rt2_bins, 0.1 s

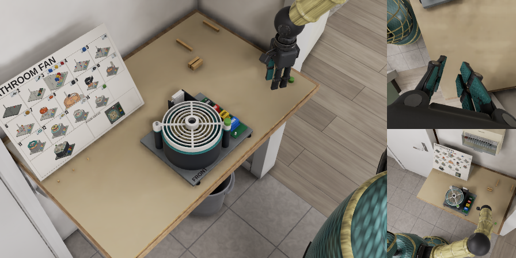R 484 -557 970, 0 1 -100, 71 -70 -1, 33. Base. Camera 242 423 2008, 29 -52 -80, -87 -49 0

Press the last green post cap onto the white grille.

0 125 110 121 128 128 128 180 128 128 128
